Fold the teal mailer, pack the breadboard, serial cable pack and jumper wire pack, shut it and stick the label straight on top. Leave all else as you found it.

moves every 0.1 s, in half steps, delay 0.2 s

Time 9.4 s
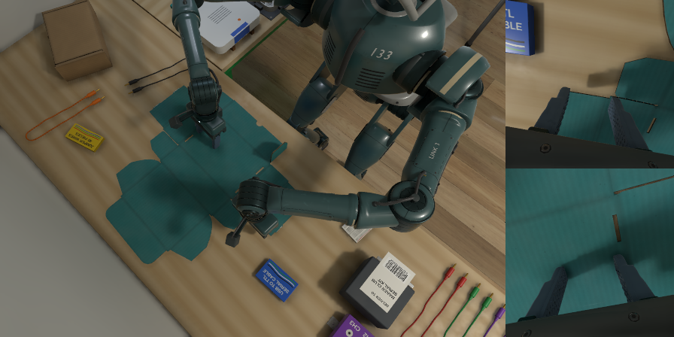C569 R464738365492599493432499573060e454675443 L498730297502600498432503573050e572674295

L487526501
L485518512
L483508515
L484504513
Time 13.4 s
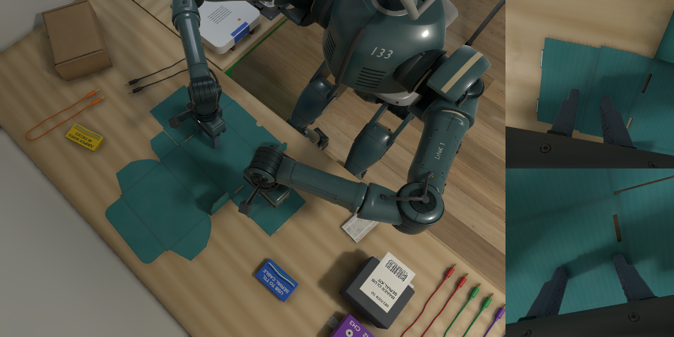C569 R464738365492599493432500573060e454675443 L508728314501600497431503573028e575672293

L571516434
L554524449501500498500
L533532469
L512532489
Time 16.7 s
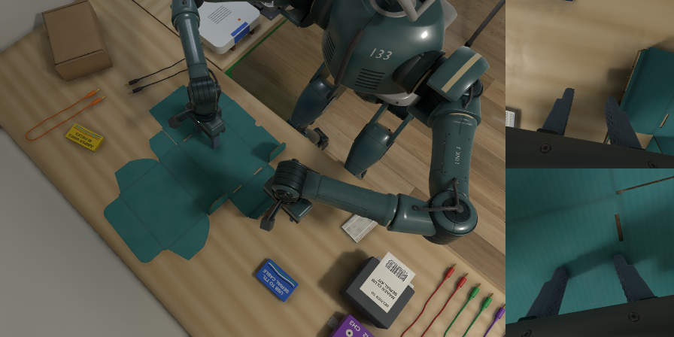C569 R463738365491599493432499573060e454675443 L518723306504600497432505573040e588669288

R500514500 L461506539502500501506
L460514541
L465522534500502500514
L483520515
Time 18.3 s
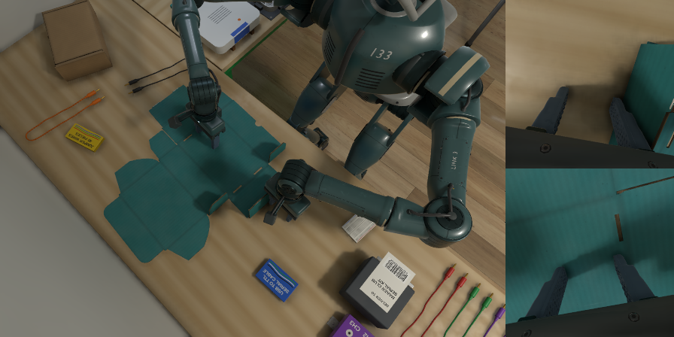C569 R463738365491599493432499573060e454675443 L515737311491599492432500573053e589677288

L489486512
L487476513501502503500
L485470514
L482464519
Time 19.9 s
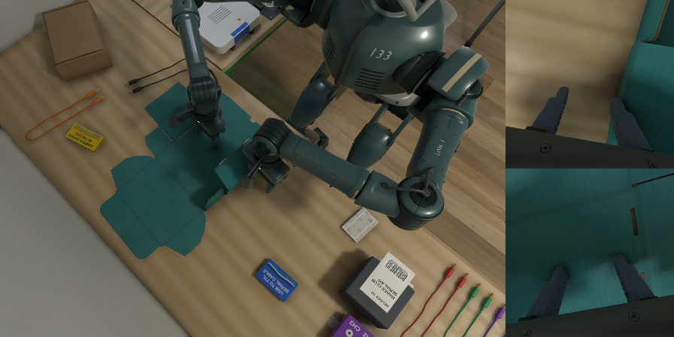C569 R463738365491599493432499573060e454675443 L502720325490599491432500573054e573667295

R499518502 L493502507
R499520502 L488502511
R499522502 L487502513500498500500
L488502511
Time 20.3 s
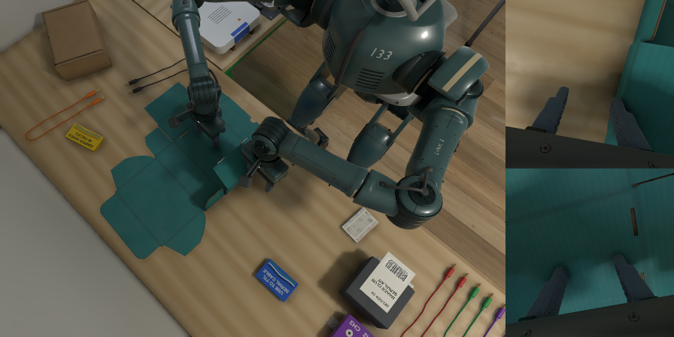C569 R463738365491599493432499573060e454675443 L501720326490599490432500573054e572667296

L490502508
hold
hold
hold
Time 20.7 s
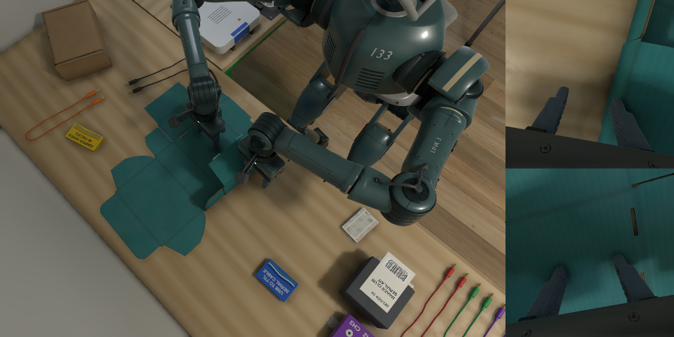C569 R463738365491599493432499573060e454675443 L499720328490599490431500573054e570667297

L498486499
L497466498
L493440500
L487426508501500498506
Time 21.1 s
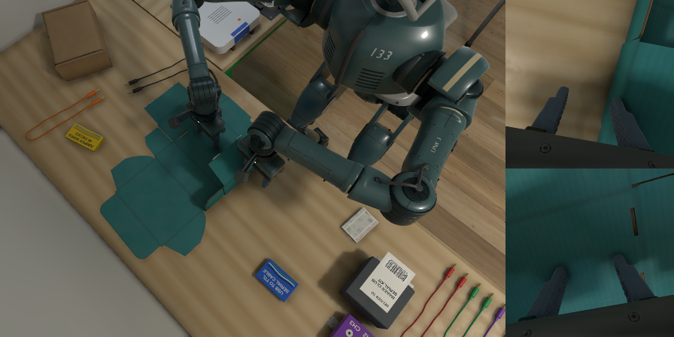C569 R463738365491599493432499573060e454675443 L499718328490599490431500573054e570667297

R494514508 L468438526502500497500
R487504515 L448462545502500497500
R475488534501500498500 L435494557502500497500
R469472549502498497490 L435524564
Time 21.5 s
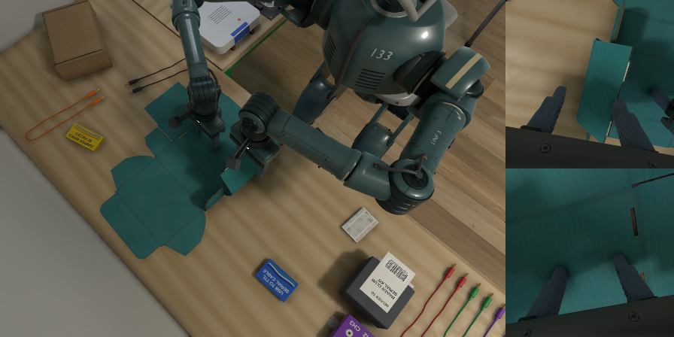C569 R462738366491599493432499573060e454675444 L493703333491599492431500573060e563659304

R468466565502498497500 L447554553
R470472584507500497500 L463576537
R470480598511500495500 L481592521
R468486604509500494500 L494598508
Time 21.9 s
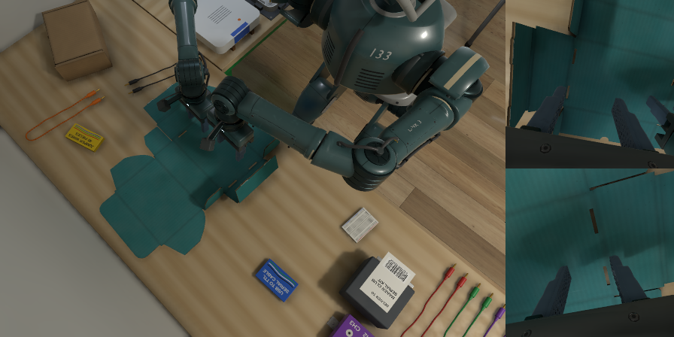C569 R456733378493600495432499573050e455674454 L482711344493599492431501573060e553662313

R476494607508500496500 L499590502
R483504607507500497500 L500576500
R493518596 L500556500
R501530585503500499500 L500540500
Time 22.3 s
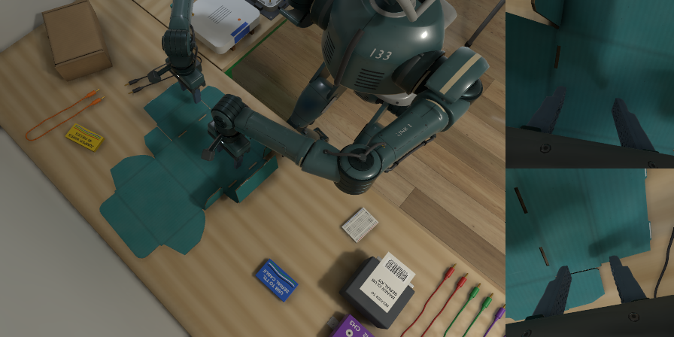C569 R450730404497600501432497573050e461675478 L480733346493599492431500573060e550674314

R504536555 L500528500
R503536524 L501524498
R502528504 L501526498
R502518497
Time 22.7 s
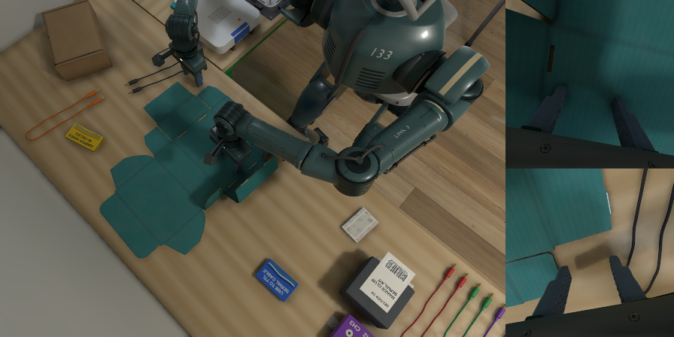C569 R451736416497600502432497573050e467676488 L480736346492599492431500573060e550676314

R503508495
R506508492
R512508486
R515508481501500498500
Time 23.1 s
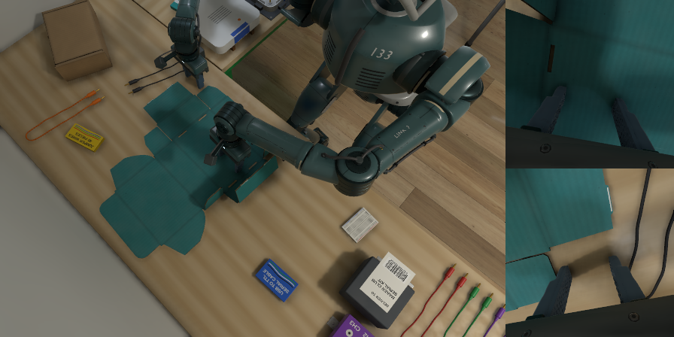C569 R451738416497600502432496573048e467677488 L480736346492599492431500573060e550676314

R514508483
R510508485
hold
hold
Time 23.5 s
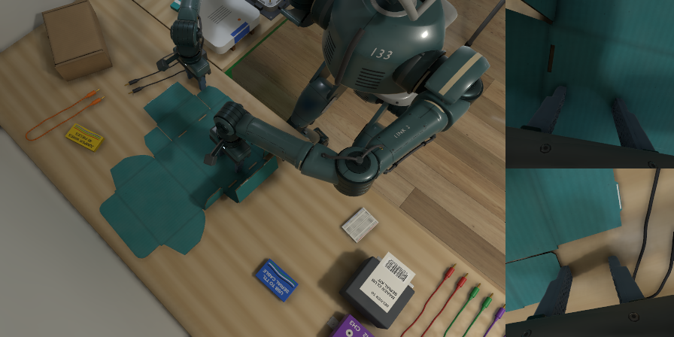C569 R453738415497600503432496573047e466677487 L480736346492599492431500573060e550676314

R507506490
R504502491
R504496491
R504486491
R505474489497498498500e499488497
R508468484
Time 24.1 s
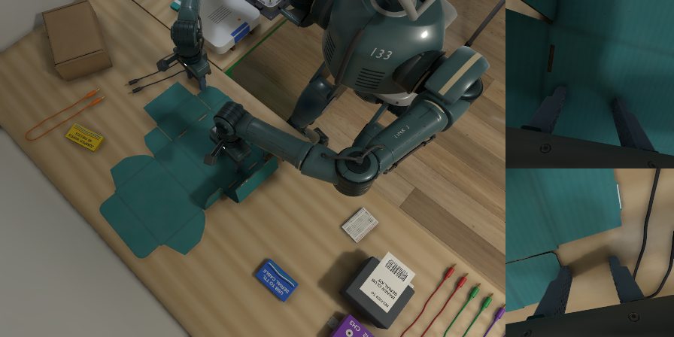C569 R453738415497600504432495573048e466677486 L480736346492599492431500573060e550676314

R517464475
R527462467 L501526498501500498500
R539468454
R544480445 L502526501
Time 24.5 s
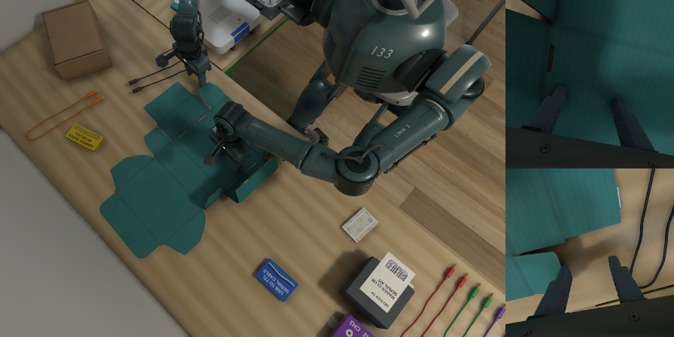C569 R455730413497600503431495572047e465674484 L480736345492599492431500573060e550675314

R549500442e477486448
R550520440e476492445
R541524450e480500448
R535530459e484500453
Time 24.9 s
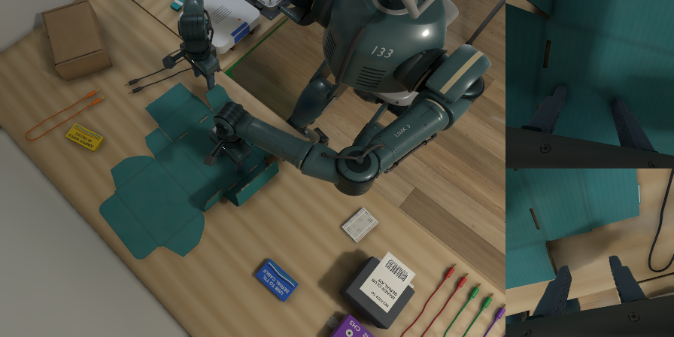C569 R463726404498600503431497572050e461673477 L480736345492599492431500573059e550676314

R525536471e489508463
R516536480e492508476
R511532488e496506485
R504526493e497510493
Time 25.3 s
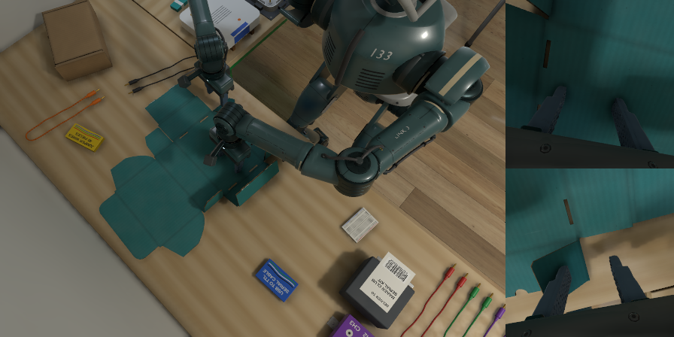C569 R471732395497600502431497573050e457673466 L480736345492599492431500573059e550676314

R501518496
R498512496
R494504494
R490492491
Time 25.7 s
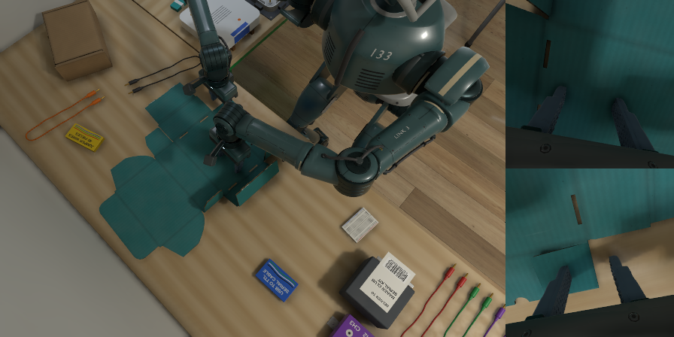C569 R473737394497600502431497573049e457675465 L480736345492599492431500573059e550676314

R476476482
R463466473
R445468467
R425476468
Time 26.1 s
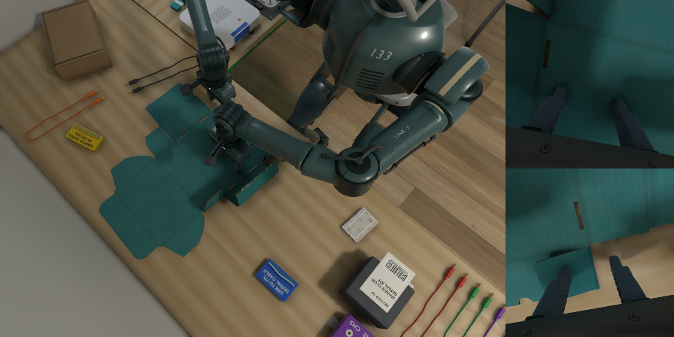C569 R471734392498600502431497572050e457674464 L480736345492599492431500573059e550676314

R410488480
R400496495
R394502503
R394506503e498498489
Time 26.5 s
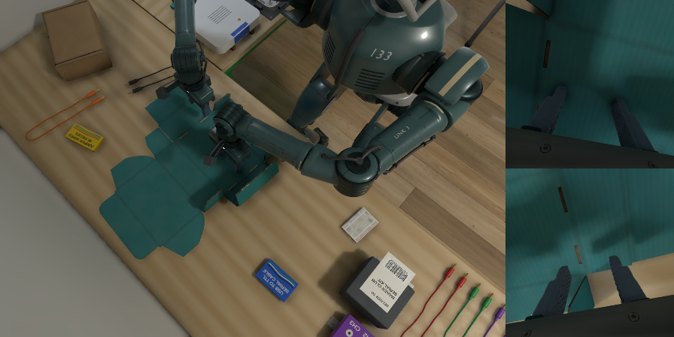C569 R453728386498600502431497573050e456673459 L480736345492599492431500573059e550676314

R397510495e497496476
R398514487
R399518478
R407522473
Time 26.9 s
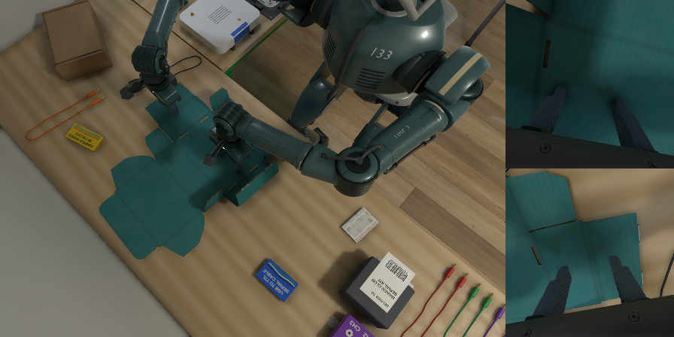C569 R433729386498600502431497573050e455672456 L480736345492599492431500573059e550676314

R429530476
R454536483
R479534488
R499526487
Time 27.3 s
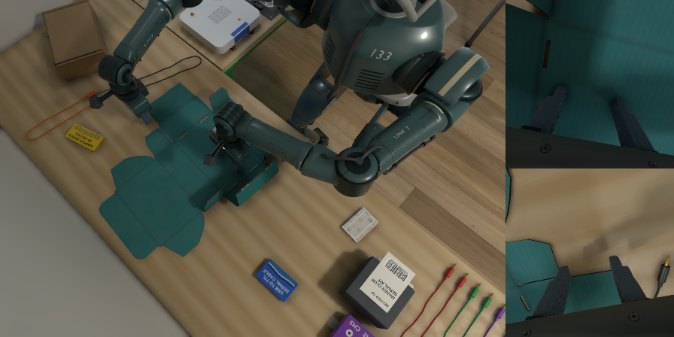C569 R413734381498600503431497572050e454676441 L480736345492599492431500573059e550676314

R510518485
R511510483
R510504485
R509504487
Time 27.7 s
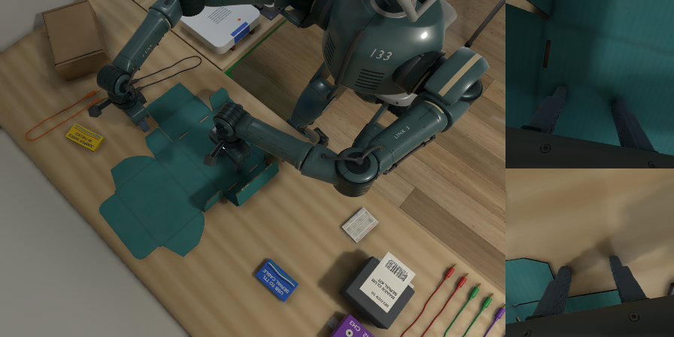C569 R413739378497600503431496573050e455677439 L480736345492599492431500573059e550676314

hold
hold
hold
R501504496
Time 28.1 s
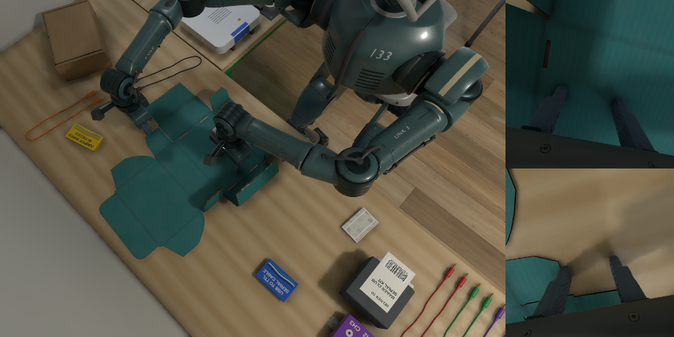C569 R414739377497600503431496572049e455677439 L480736345492599492431500573059e550676314

hold
R503504495
R504504493
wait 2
R503502495
R505498496499502497500
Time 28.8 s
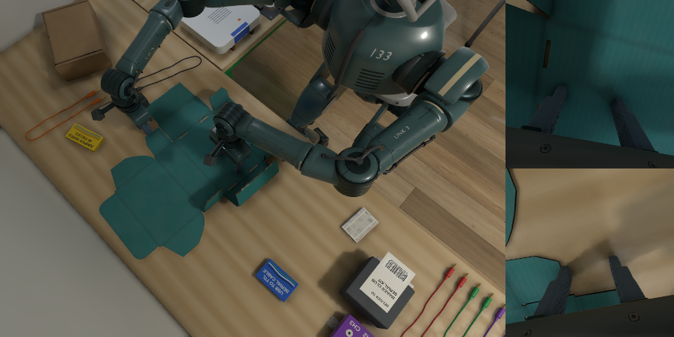C569 R414738377497600503431496573049e455677439 L480736345492599492431500573059e550676314

R506490494
R507480493498502499500
R509472490
R516468484
R525464474
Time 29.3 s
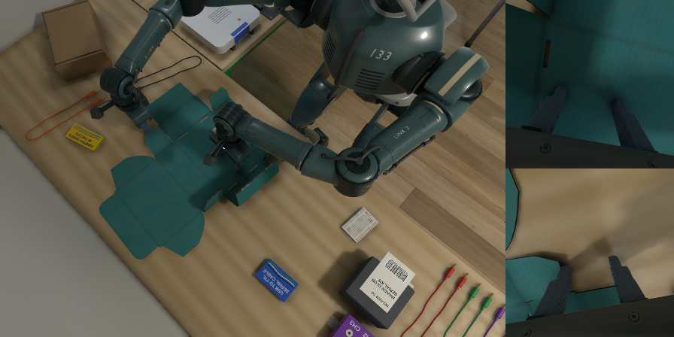C569 R415735376497600503433496574049e455675439 L480736345492599492431500573059e550676314

R535466463
R544478453
R549494446
R550514444
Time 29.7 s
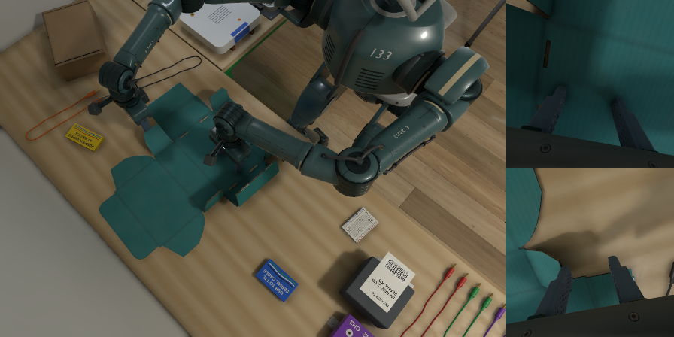C569 R419726372496600502434496575047e455671437 L480736345492599492431500573059e550676314

R541514453
R535524459
R529534464501500498500
R521536473
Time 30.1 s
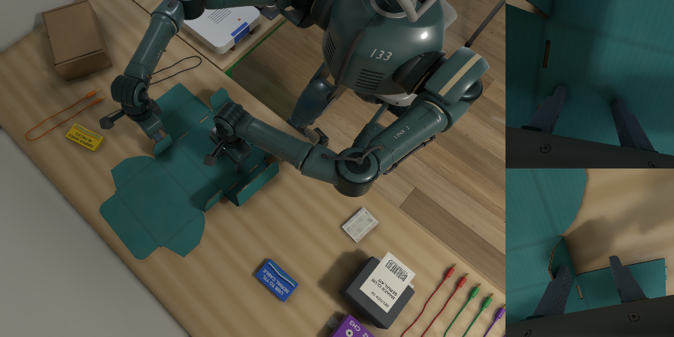C569 R428727362497600502433496574050e456672431 L480736345492599492431500573059e550676314

R512536482
R508532488
R504526493
R501520496
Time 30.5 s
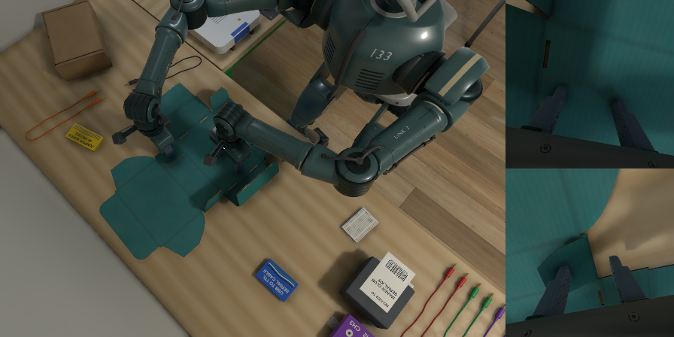C569 R433734356498600503433496574050e457675426 L480736345492599492431500573059e550676314

R499514497
R499504497
R499490497 L502524501501502498491
R501464496e501476498 L503514499500502500500
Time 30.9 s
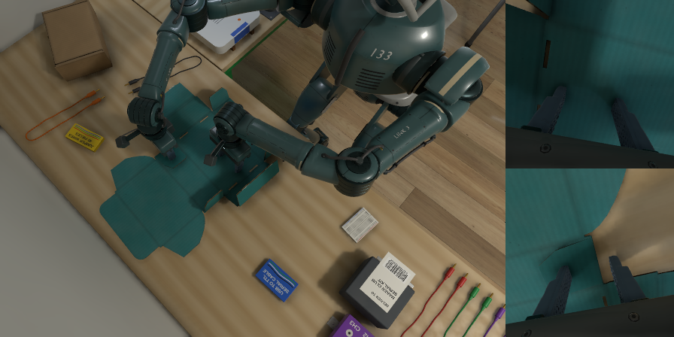C569 R434736355498600502433497574049e457676426 L480736345492599492431500573059e550676314

R501440496e502462497 L508500496499502502481
R492434497501500496500e504470491 L522480489494502506500
R484440499503500492500e508476481 L538458483491502510500
R482458498504500491500 L558452482487502515500
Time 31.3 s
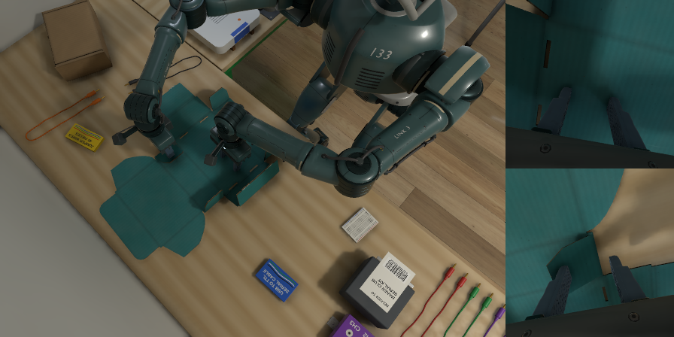C569 R434729355498600503433497574050e457672425 L481736345492599492432500573042e550675313

R482480498504500491490 L577464487483500518485
R486502500503500492500 L580478503481500521500
R489516502504500493474 L575488524481500521500
R489530502506500494500 L563496535484500516500
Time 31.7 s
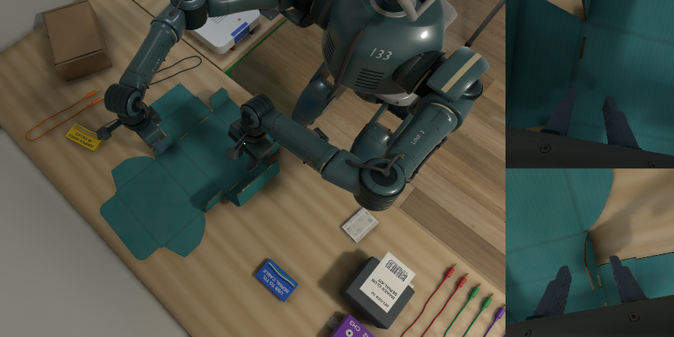C569 R430720354505600505433500574041e459669419 L495727342479596480432500574027e563666302

R490540500506500494500 L552502538488500511500
R493536500 L536502532492500509500
R496524499501500498500 L524500521494500506500
R500512500 L512500511
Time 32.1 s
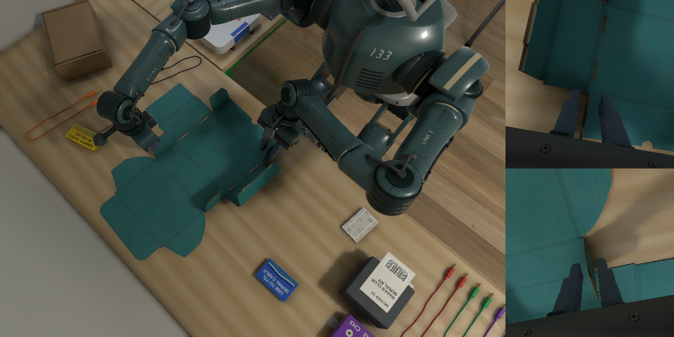C569 R428725355510599509433500574020e461672415 L507726348468590471433500574025e563664302

R500506500 L502502504
hold
R500500500500500500480 L500502500500500500475
R500500500
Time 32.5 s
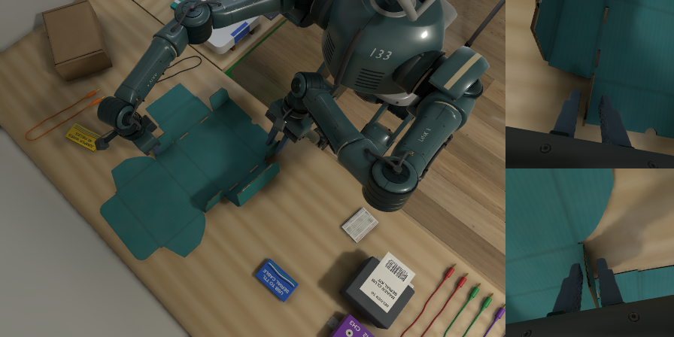C569 R428729355510599509433500574020e461673413 L510726351465588468432500574025e562663303

hold
hold
hold
hold
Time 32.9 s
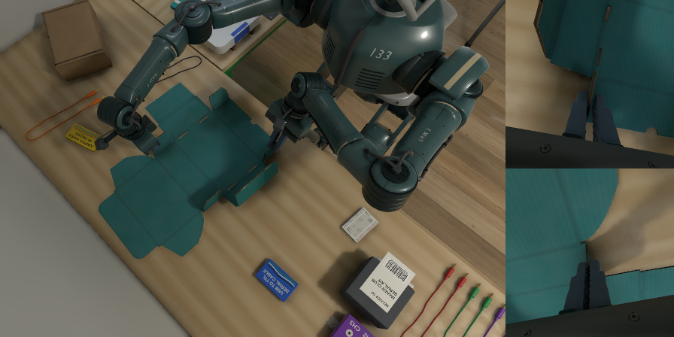C569 R428729355511599509433500574003e461673413 L510726351465588468433500574003e562663303

hold
hold
R501498503499500502504 L499500497501500498504
R502494504498500503500 L496498495503500495500
R506490506496500507500 L493494493504498493500
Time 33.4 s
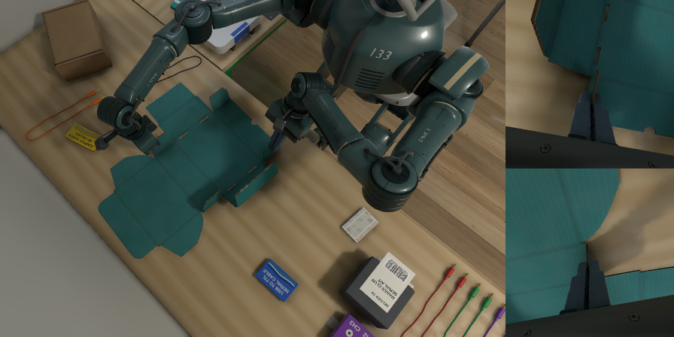C569 R428729355511599509433501574002e461673414 L510726351465588469433500574002e562663303

R510488509494500508500 L488492489507498493500
R517486514492500509500 L483490486508498491500
R523484516490498508500 L476490482510496492500
R531486519490498508500 L470492480510496492504
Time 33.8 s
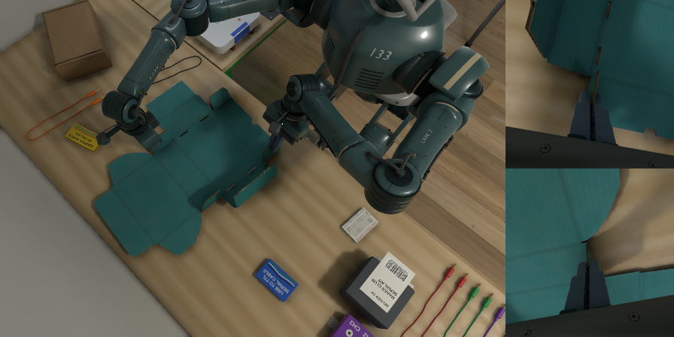C569 R429726356504600505434499575003e458671424 L509725350471592473433501575003e564664302

R537488520488496507500 L467492478512498493500
R540492522489494505504 L464496475514498493504
R541496521489494505500 L462502474514498493500
R541502521487496505500 L464510475514498493504
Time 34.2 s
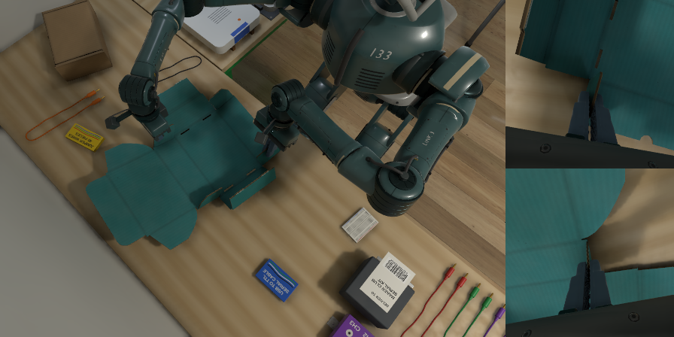C569 R432724361494600498434497575004e455670434 L506724346481596480433503575005e565664301

R540506522487496505500 L464518475513496492500
R540510520488496507500 L467524478514498490500
R537520520491496506500 L472530481514498490500
R535526519491494506500 L475534483512498489500
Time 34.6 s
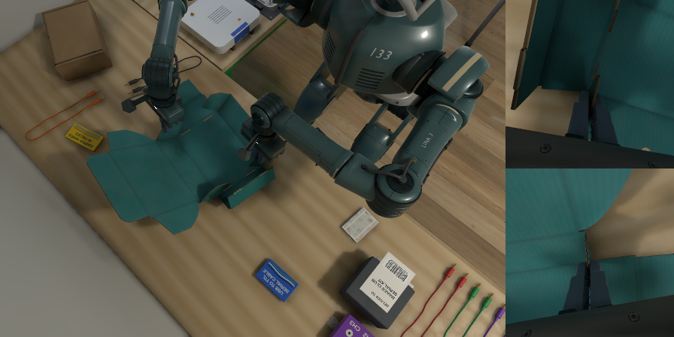C569 R439722367483598486434499575004e455670450 L499724341493599492433501574006e563668301

R532532517492494504500 L477538487512498489500
R528538516493496503500 L482540490511498488500
R523540513496496502500 L487540494509498490500
R517538507497496501500 L491534496507498493500
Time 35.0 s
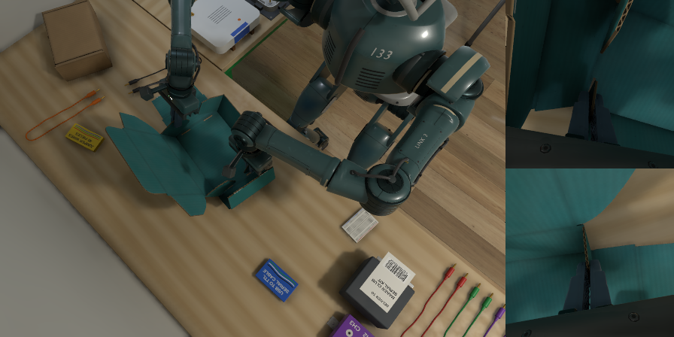C569 R444724371474594478434500575004e456672459 L495728337502600502433500575005e560673304

R511534502500496500500 L492528497505498496504
R506526502
L498512503500498500504
hold
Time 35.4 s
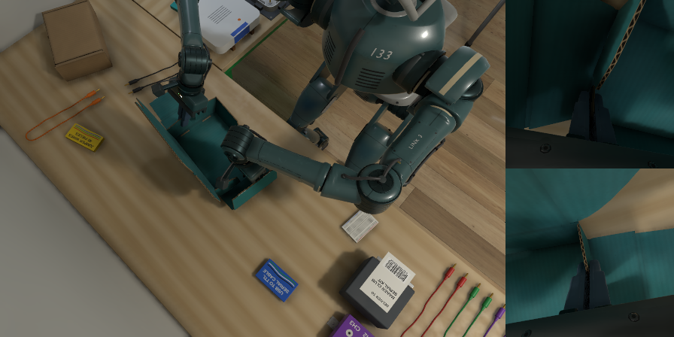C569 R447728372470592474433500575003e456674461 L493732335508599507433500574004e559675305

R501516498502498497504
L496510502500498500504
hold
hold
